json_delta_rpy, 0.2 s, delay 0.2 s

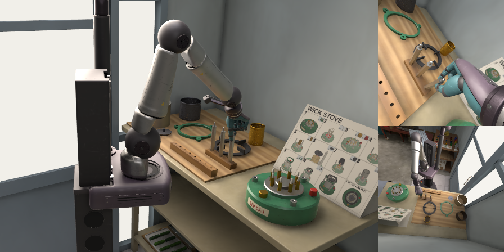R 449 212 145, 2 3 -100, 62 78 4, 3, tips 15 34 124, 16 60 125, 7 44 64, -10 41 57, -21 41 52. Base. Camera -98 -1204 776, 23 90 -37, 97 -22 6

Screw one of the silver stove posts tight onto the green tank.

{"arm": {"position": {"x": 5.0, "y": -24.5, "z": 33.8}, "rotation": {"roll": 0.0, "pitch": 0.0, "yaw": 4.4}, "grip": 0.00, "middle": {"middle_x": 0.0, "middle_y": -0.2, "middle_z": -0.9}, "ring": {"ring_x": 0.4, "ring_y": 0.6, "ring_z": -0.9}, "little": {"little_x": -0.4, "little_y": 1.0, "little_z": -0.8}}}
